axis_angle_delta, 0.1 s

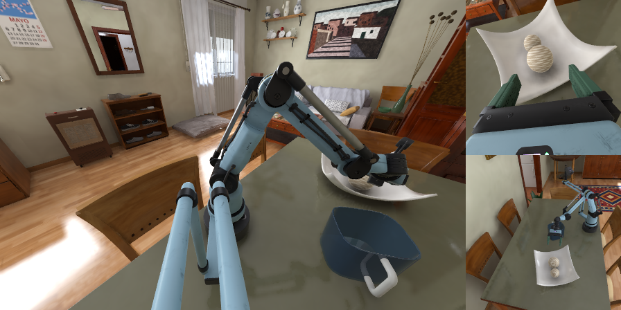R 519 57 898, 57 57 -60, 71 -71 0, 94. Camera 4 -350 1235, 4 86 -52, 100 -5 0

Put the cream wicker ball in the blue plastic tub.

position: 2.0 3.9 -3.3; rotation: 0.00 0.00 -1.00 1.5
